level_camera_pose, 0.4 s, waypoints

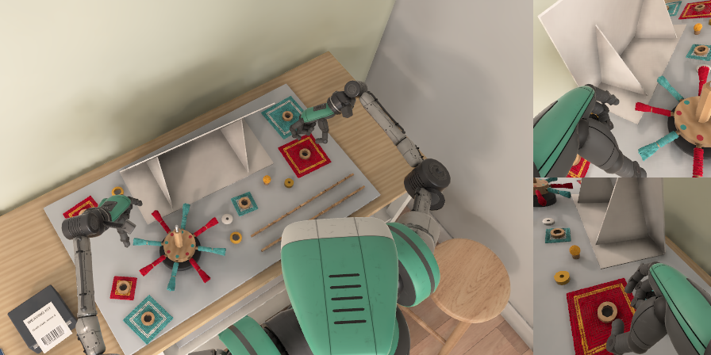R 240 1405 888, -7 90 -44, -98 1 18, 26, tips 16 18 107, 16 75 107, 6 44 74, -10 40 66, -22 39 59. L -242 1339 575, 25 97 -4, -16 0 -99, 72, tips 15 12 123, 15 -106 124, 6 -44 75, -10 -40 66, -21 -39 59. Base. Camera 2261, 7 88 47, 100 -8 0
R560851472493590456402501518026t500500500i500500500m500500500r500500500l500500500 L439835394525597496484500401072t500500500i500500500m500500500r500500500l500500500 B500500500

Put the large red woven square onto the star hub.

R559860467493590457402501518027t501501500i500499500 Lt501499500l501500500
